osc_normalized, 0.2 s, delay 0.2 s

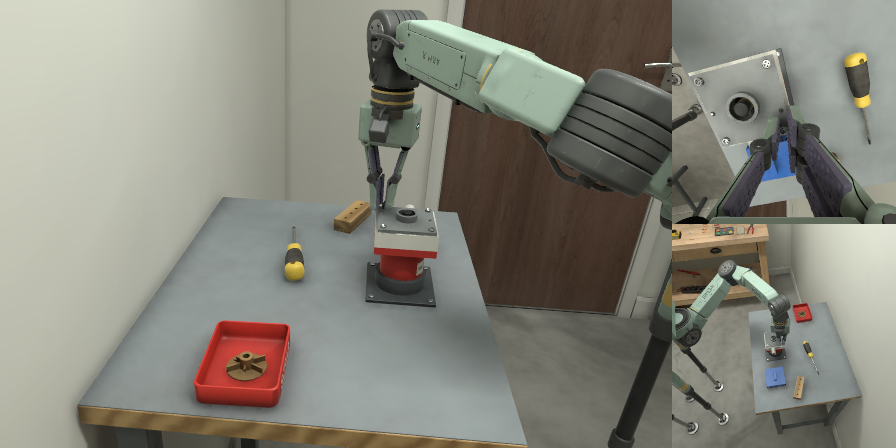R 659 -159 144, 0 0 -100, 92 -40 0, 8. Base. Camera 820 630 473, -10 -90 -43, -100 9 4

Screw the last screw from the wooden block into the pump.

[0.000, 0.000, 0.000, 0.000, 0.000, 0.000, 0.91, 0.000, 0.000, 0.000]
